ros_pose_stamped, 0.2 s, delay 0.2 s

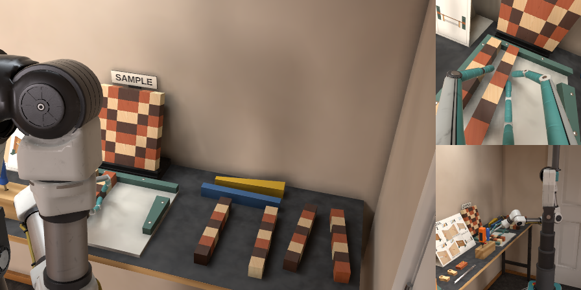R 486 -83 50, 75 -4 -67, -24 -95 -21, 37, tips 0 -44 200, 13 8 200, -13 8 200. Base. Camera -566 -448 878, 85 2 -53, 4 -100 2
pose: {position: {x: 0.4856, y: -0.0828, z: 0.0497}, orientation: {x: -0.899, y: 0.154, z: -0.406, w: 0.045}}
gripper: {position: 0.0372}
thumb: {thumb_x: 0.0000, thumb_y: -0.0442, thumb_z: 0.2000}
index: {index_x: 0.0130, index_y: 0.0080, index_z: 0.1997}
middle: {middle_x: -0.0134, middle_y: 0.0079, middle_z: 0.1997}
base: {forward: 0.0000, left: 0.0000, turn_left: 0.000}

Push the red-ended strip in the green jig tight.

pose: {position: {x: 0.4965, y: -0.0569, z: 0.0519}, orientation: {x: -0.898, y: 0.156, z: -0.408, w: 0.054}}
gripper: {position: 0.0364}
thumb: {thumb_x: 0.0000, thumb_y: -0.0444, thumb_z: 0.2000}
index: {index_x: 0.0126, index_y: 0.0081, index_z: 0.1995}
middle: {middle_x: -0.0128, middle_y: 0.0052, middle_z: 0.1989}
